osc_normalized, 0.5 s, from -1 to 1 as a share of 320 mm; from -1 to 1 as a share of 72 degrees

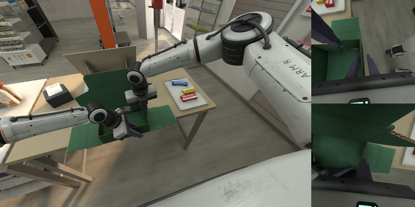R 516 -77 877, 8 -6 -99, 3 -100 6, 0. L 440 -26 819, 2 -50 -87, -100 -3 0, 29. Base. Head -17 48. Camera 144 -23 1358, 64 -19 -74, -29 -96 0

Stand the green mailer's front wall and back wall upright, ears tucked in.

[0.000, 0.000, 0.000, 0.000, 0.000, 0.000, 1.00, -0.001, 0.079, 0.142, -0.002, 0.000, -0.002, 0.50, 0.000, 0.000, 0.000, 0.000, 0.000]
